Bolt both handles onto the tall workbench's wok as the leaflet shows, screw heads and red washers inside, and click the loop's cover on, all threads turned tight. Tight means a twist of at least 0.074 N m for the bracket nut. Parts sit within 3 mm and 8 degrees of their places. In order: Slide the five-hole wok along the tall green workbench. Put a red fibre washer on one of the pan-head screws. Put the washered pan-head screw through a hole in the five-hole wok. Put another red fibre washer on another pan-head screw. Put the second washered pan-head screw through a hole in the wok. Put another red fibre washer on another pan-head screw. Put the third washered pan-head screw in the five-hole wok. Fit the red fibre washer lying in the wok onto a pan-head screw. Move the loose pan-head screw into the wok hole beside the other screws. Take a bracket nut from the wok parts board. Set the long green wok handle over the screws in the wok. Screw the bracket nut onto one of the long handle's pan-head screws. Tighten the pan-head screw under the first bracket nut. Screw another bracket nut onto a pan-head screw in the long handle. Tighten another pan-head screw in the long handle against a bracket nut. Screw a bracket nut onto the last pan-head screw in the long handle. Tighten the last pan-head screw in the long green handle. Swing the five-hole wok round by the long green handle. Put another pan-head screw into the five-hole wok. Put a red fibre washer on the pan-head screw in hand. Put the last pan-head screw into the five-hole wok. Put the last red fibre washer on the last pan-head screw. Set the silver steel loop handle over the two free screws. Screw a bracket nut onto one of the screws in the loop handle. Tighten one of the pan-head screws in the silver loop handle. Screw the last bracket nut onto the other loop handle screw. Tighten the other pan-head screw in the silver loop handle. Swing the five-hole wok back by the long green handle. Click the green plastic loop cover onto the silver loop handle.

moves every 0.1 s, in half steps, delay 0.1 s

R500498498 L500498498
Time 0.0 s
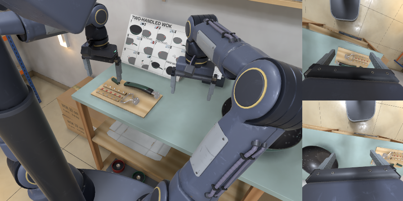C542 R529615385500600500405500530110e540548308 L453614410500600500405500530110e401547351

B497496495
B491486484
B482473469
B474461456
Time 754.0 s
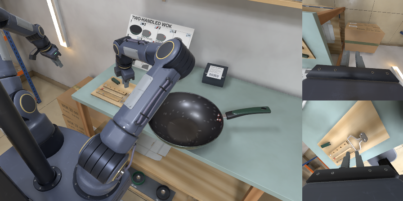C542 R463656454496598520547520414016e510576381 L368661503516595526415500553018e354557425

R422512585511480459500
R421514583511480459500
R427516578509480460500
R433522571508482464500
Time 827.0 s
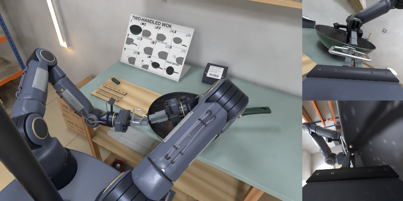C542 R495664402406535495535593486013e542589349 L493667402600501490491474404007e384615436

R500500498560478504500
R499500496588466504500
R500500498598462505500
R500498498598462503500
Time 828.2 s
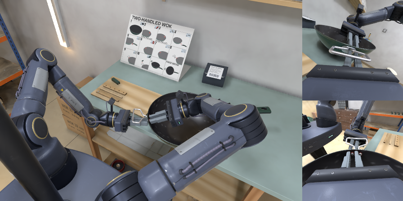C542 R495664402407535495488483598013e556602338 L493667402600501490491474404007e384614436

R498498498598464505500
R499498496600462504500
R500498498600462504500
R500500498600462504500e516556485
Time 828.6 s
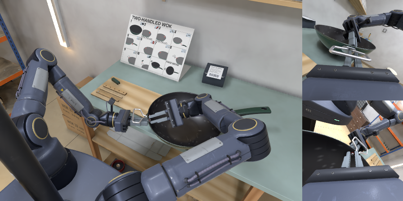C542 R495664402406535495469425558013e560610334 L493667402600501490491474404007e384614436

R498500498600462504500
R500498498578470504493
R500498498541486501500
R498498498512496500500
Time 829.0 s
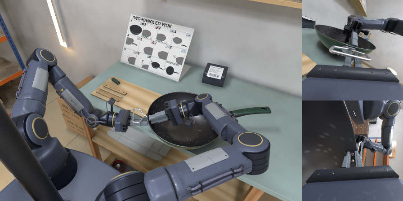C542 R495664402406535495466406491013e563621331 L493667402600501490491474404007e384614436

R498498498
hold
hold
R500498498475510498500
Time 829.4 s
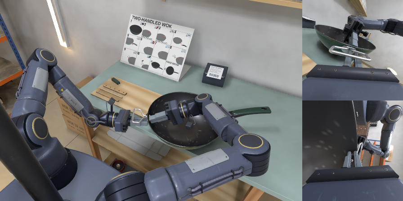C542 R495664402406535495466407485008e563621331 L493667402600501490491474404007e384614436

R500498498433526498500
R498498498402536495500
R500498498389540495500e484452523
R500498498387542494500
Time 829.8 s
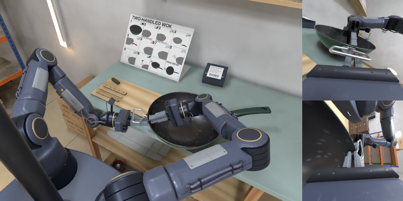C542 R495664402406535495465410527008e561615332 L493667402600501490491474404007e384614436

R500500498387542494500
R500500498385542494500
R500500498385542494500
R500498498389542494500e478466522
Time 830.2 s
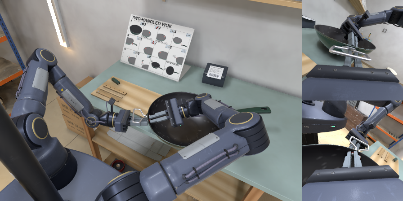C542 R495664402406535495481463591008e557605337 L493667402600501490491474404007e384614436

R500498498389542494500
R500498498387542494500
R500500498387542496500
R500498498389542495500
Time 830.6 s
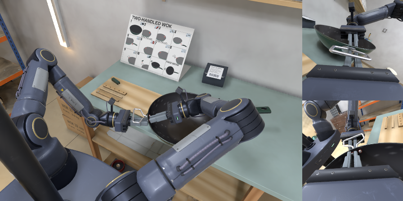C542 R495664402407535494510540591008e552597342 L493667401600501490491474404007e384614436

R500500498385544494500
R500498498385542494500
R500498498385542494500
R500498498412532496500
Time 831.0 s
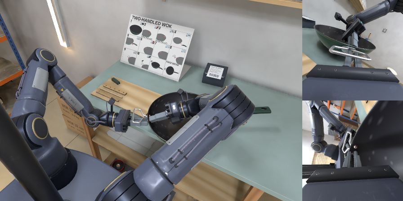C542 R495664402406535495532590529008e545591347 L493667401600501490491474404007e384614436

R500498498455516498500
hold
hold
hold
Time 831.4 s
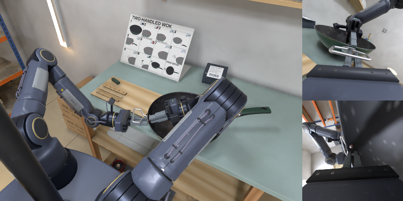C542 R495664402406535494535593486008e542589350 L493667402600501490491474404007e384614436

R499498496500500500506
hold
hold
hold
R500500498508498501500
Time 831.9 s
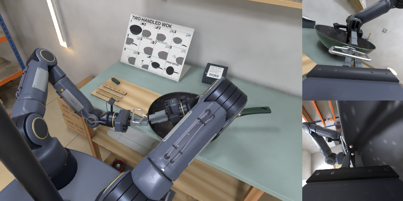C542 R495664402406535494535593486014e542588349 L493667402600501490491474404007e384614436

R500500500545484502500e518514489
R498500498586468503500
R500498498606460503500
R500498498613458504500
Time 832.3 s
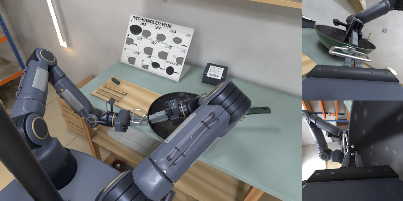C542 R495664402406535495533592518014e545590347 L493667402600501490491474404007e384614436

R500498498613458504500
R500500498613458506500e532538476
R498500498611458505500
R500498498611458505500
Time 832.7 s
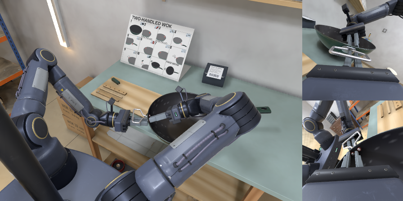C542 R495664402407535495513548586014e551596342 L493667402600501490491474404007e384614436

R498496498613458504500
R500500498611458506500e528546475
R500500498611458506500
R500498498613458504500
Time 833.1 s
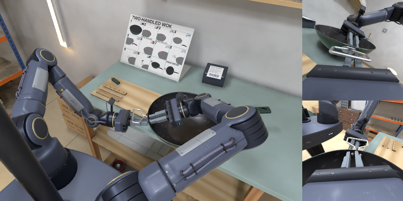C542 R495664402407535495484472595014e556603338 L493667402600501490491474404007e384614436

R498498498614458504500
R498498498613458504500e519554480
R500500498611458506500
R500500498605460506492
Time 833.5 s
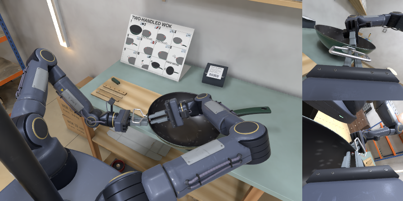C542 R495664402406535495466414538014e561613333 L493667402600501490491474404007e384614436

R500498498570474504500
R498498498529490501500
hold
R498498498
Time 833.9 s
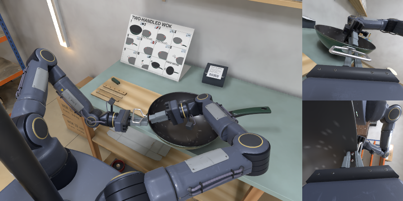C542 R495664402406535495466407485009e563621331 L493667402600501490491474404007e384614436

hold
R498498498492502499500
R498498498455516498500
R498498498414532495500e490462514
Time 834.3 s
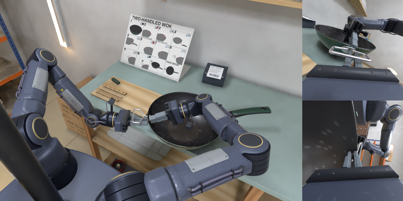C542 R495664402406535495466407487008e562620331 L493667402600501490491474404007e384614436

R498498498391540495500
R500498498387542496500
R500498498387542494500
R500498498385542494500
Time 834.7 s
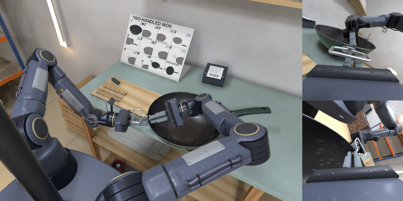C542 R495664402406535495469423556008e560611334 L493667402600501490491474404007e384614436

R498500498387542494500
R500500498387542494500e478464522
R500498498387542494500
R500498498389542495500
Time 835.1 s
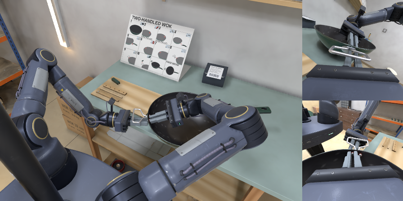C542 R495664402406535495491491599008e555601339 L493667402600501490491474404007e384614436

R500498498387542494500
R500500498387542494500
R500500498385542494500
R500498498387542496500
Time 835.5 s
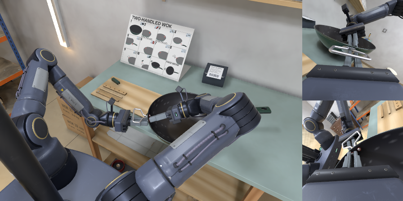C542 R495664402406535495520564574008e549594344 L493667402600501490491474404007e384614436

R500498498389542495500
R500498498393540495500e475484521
R497498496432524496500
R495500497473510499500
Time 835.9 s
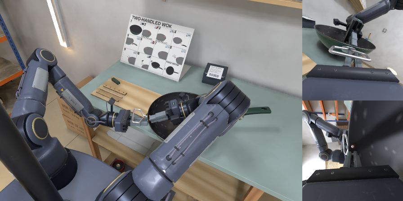C542 R495664402406535495535594499001e543589348 L493667402600501490491474404007e384614436

R495500497
hold
hold
R500498498500500500500 L500498498
hold
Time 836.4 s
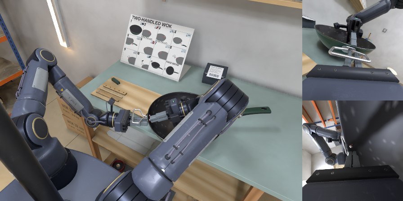C542 R495664402406535495535593486002e542589349 L493668402600501490491474404007e384614436

hold
hold
hold
R500500498502500500512
R498500498508498501500 L502498498
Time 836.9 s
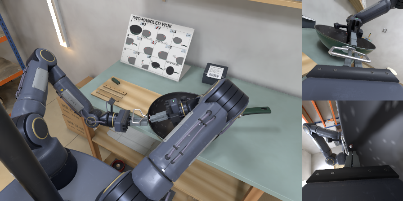C542 R495664402406535495535593486002e542589349 L493667402600501490491474404007e384614436

R498500498539484501500
R495500497574470503500
R498500498594464503500
R497500496602462504500 L500498498
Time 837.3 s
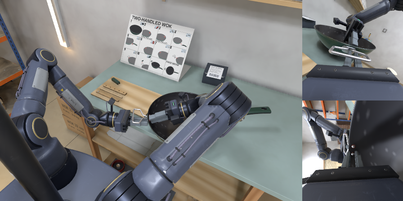C542 R495664402406535495533592523014e544590348 L493667402600501490491474404007e384615436

R500500498600462504500
R500500498602462504500
R500498498602462504500e530532476
R500498498600462504500
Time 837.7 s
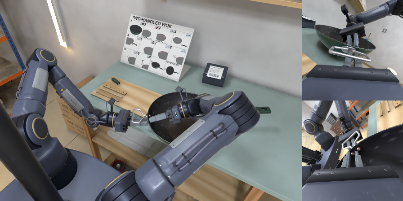C542 R495664402407535495515552584014e549594344 L493667402600501490491474404007e384614436

R500498498600462504500
R500500498598464505500
R498500498600462504500
R498498498598462505500
